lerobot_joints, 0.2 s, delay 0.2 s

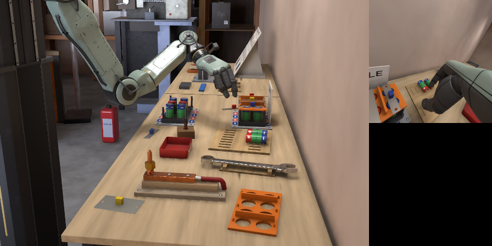R joints -64 24 96 -60 -107 86, 497 405 144, 41 5 -91, 68 -68 27, 23, tips 20 27 149, 19 86 150, 8 53 89, -13 48 80. Torso joints 664. Base. Camera 916 -1054 513, -36 88 -31, 92 38 0
{"j1.pos": -63.9, "j2.pos": 24.3, "j3.pos": 96.1, "j4.pos": -59.8, "j5.pos": -107.0, "j6.pos": 86.3, "grip.pos": 20, "thumb_x.pos": 19.7, "thumb_y.pos": 26.7, "thumb_z.pos": 149.0, "index_x.pos": 19.5, "index_y.pos": 86.1, "index_z.pos": 149.9, "middle_x.pos": 8.0, "middle_y.pos": 52.6, "middle_z.pos": 89.2, "ring_x.pos": -13.3, "ring_y.pos": 48.2, "ring_z.pos": 79.9, "t1.pos": 663.9, "forward.pos": 0.0, "left.pos": 0.0, "turn_left.pos": 0.0}

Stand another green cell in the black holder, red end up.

{"j1.pos": -57.2, "j2.pos": 23.9, "j3.pos": 85.2, "j4.pos": -61.0, "j5.pos": -102.9, "j6.pos": 115.7, "grip.pos": 20, "thumb_x.pos": 19.7, "thumb_y.pos": 26.7, "thumb_z.pos": 149.1, "index_x.pos": 19.4, "index_y.pos": 85.1, "index_z.pos": 149.7, "middle_x.pos": 7.9, "middle_y.pos": 52.7, "middle_z.pos": 89.1, "ring_x.pos": -13.3, "ring_y.pos": 48.1, "ring_z.pos": 79.3, "t1.pos": 663.9, "forward.pos": 0.0, "left.pos": 0.0, "turn_left.pos": 0.0}
